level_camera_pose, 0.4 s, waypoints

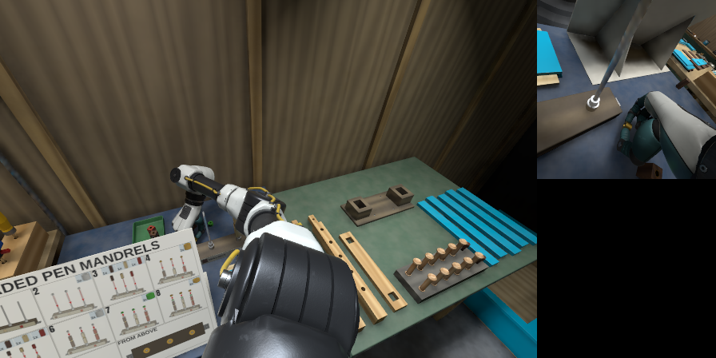R -239 690 487, 9 99 -6, -54 0 -84, 3, tips 18 33 106, 18 58 108, 7 44 64, -10 41 58, -21 41 53. Base. Head -79 40. Camera 1505, 1 64 76, 100 -1 0
R440672372509599494446500416003t500500500i500500500m500500500r500500500l500500500 B500500500 E500500

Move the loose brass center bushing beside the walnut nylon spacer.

R440670372509599494446500416000t500501498i501496498r500500499l501499501 E501500
